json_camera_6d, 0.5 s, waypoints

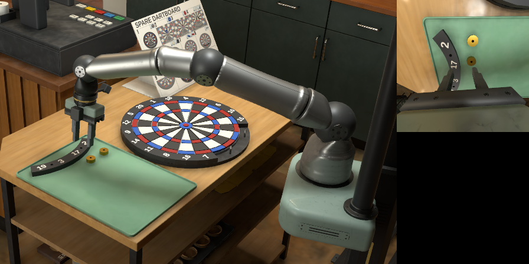R -343 23 1816, -12 90 41, 86 30 -40, 43. Base. Camera 1029, 7 -86 -50
{"arm": {"position": [-0.343, 0.023, 1.816], "rotation": [0.487, -0.302, 0.819, 0.864, 0.301, -0.403], "gripper": 0.043}, "base": [0.000, 0.000, 0.000]}

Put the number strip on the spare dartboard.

{"arm": {"position": [-0.385, 0.055, 1.816], "rotation": [0.546, -0.262, 0.796, 0.825, 0.331, -0.457], "gripper": 0.043}, "base": [0.000, 0.000, 0.000]}
